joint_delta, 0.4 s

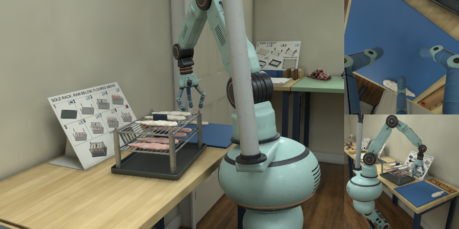R joints 36 18 109 0 53 -37, 326 -264 150, -14 0 -99, 99 2 -13, 68, tips 0 -42 144, 37 21 144, -36 21 144. Torso joints 286. Base. Camera -391 1195 495, 48 -85 -23, -88 -48 -4

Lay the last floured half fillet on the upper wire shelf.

R568657324486525432499t500501500i499500500m500500500 B500500500
